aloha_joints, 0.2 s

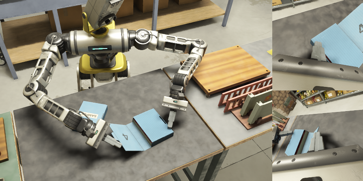R joints 74 19 -68 68 -79 44 -7, 609 57 881, 32 82 -47, 75 -52 -41, 0. L joints 60 79 -60 116 -108 46 18, 503 298 849, 68 -29 -67, -39 -92 1, 0. Torso joints 254. Base. Camera 1224 46 1804, -70 9 -70, 11 99 2
[1.039, 1.381, -1.051, 2.031, -1.877, 0.802, 0.311, 0.00, 1.299, 0.330, -1.186, 1.194, -1.385, 0.775, -0.124, 0.00, 0.254, 0.000, 0.000, 0.000]

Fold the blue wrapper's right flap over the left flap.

[1.033, 1.363, -1.067, 2.014, -1.878, 0.813, 0.312, 0.00, 1.353, 0.289, -1.251, 1.228, -1.415, 0.728, -0.003, 0.00, 0.251, 0.000, 0.000, 0.000]
